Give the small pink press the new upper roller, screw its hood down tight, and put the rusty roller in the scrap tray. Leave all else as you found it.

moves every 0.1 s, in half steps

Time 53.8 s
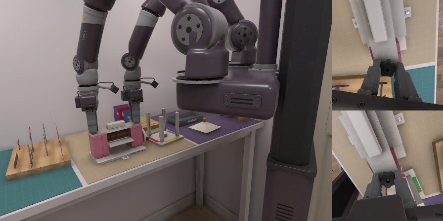C516 R464571459500600500450500587027e502454459 L430571433500600499534499406027e462454414

R504498502499382502500 L504498500503382499500
R504498502500382500500 L504498500503384499500
R504498502500384500500 L504498502502384501500
R502498501500384500500 L504498502502382501500
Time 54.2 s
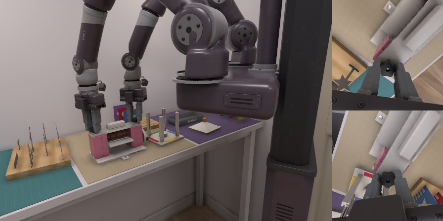C516 R464571459500600500401500515027e502454459 L430571433500600499595499468027e462454414

R502498501502382501500 L504498502502382501500
R502498501500382500500 L504498502502384501500
R502498501500384500500 L504498502502384501500
R502498501500392500500 L504498502502392501500
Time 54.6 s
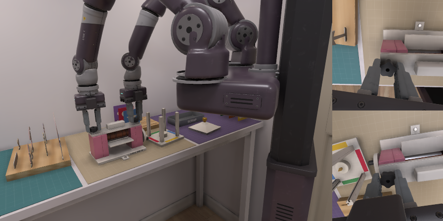C516 R465571459500600500426500433027e502454459 L430570433500600499585500553027e462454414

R502498501499432502500 L504498502502432501500
hold
R502498501500496500500
hold
